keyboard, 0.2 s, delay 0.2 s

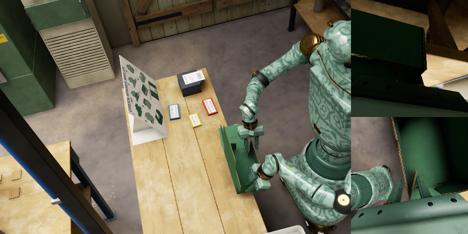R 149 1468 945, 2 92 -38, -98 -5 -17, 37. L 106 1485 743, -53 84 -8, 17 1 -99, 9. Base. Camera 2316, -12 78 62, 99 15 0

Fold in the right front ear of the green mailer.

R> d2 w26 i1 e1 j10 x1 L> x9
